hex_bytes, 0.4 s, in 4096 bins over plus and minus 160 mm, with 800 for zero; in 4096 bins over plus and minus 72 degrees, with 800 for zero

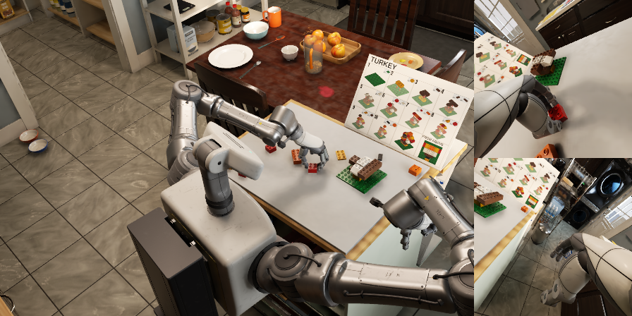R 373 1135 867, 0 100 0, 80 0 60, 74, tips 11 6 134, 25 96 135, 7 96 135, -11 43 71. L 138 1258 1312, -1 100 0, -99 -1 16, 26, tips 15 -28 134, 26 -70 135, 7 -70 135, -11 -44 66. Base. Camera 1291, -8 67 74, 99 11 0

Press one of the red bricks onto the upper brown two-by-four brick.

8008008008008008004718008008008008008008008008008008008008007CF76C7FF8027DDE4B80080C8018008008008008008008007EC7C3800800800
